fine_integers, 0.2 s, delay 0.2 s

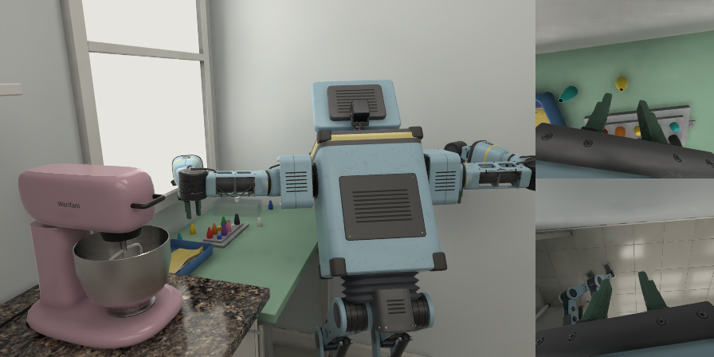R 262 -434 116, 0 0 -100, -25 -97 0, 42. L 327 633 86, 0 -1 -100, 73 -69 1, 40. Base. Camera -1231 402 609, 97 -5 -24, -6 -100 -3
26153,-43371,11621,31135,-3919,-57,4229,32669,63300,8568,28746,12383,-44,3979,0,0,0

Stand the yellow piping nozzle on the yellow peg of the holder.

26173,-43368,11621,31131,-3920,-62,4229,32829,64430,7054,28658,12710,103,4279,-2,0,0
